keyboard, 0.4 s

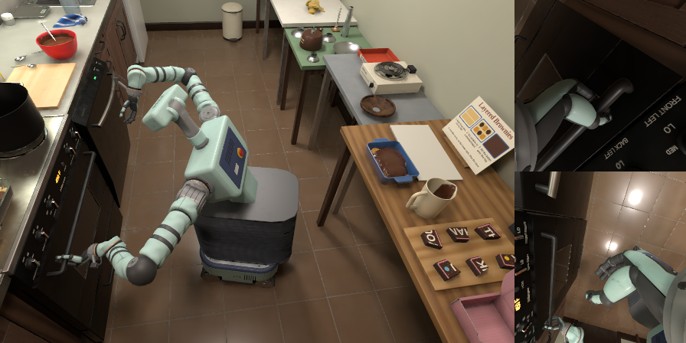R -570 937 1126, -38 34 -86, 14 94 31, 32, tips 13 17 104, 18 61 105, 3 62 106. L -697 1129 528, -91 -40 -13, 40 -91 7, 0, tips 13 -29 104, 17 -41 104, 4 -41 105. Base. Camera 1858, 3 75 66, 100 -4 0

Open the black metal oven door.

L> thumb 0 -10 -5 index -1 7 -3 middle 0 4 -2
